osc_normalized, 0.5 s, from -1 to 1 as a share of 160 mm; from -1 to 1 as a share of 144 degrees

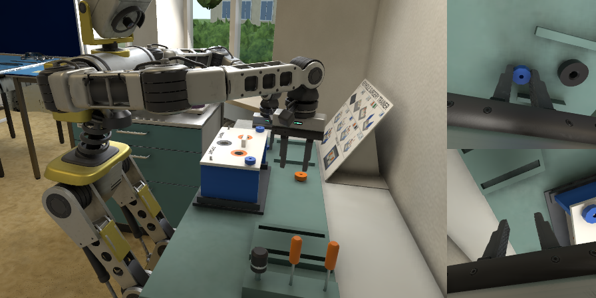R 571 -136 174, 0 0 -100, -100 9 0, 40. L 462 318 29, -1 0 -100, -100 -4 1, 25. Base. Camera 567 -849 496, -21 90 -39, 97 24 2

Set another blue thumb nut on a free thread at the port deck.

[0.000, 0.000, 0.000, 0.000, 0.000, 0.000, 0.27, -0.079, -0.364, 0.508, 0.000, -0.002, 0.084, 1.00, 0.000, 0.000, 0.000]
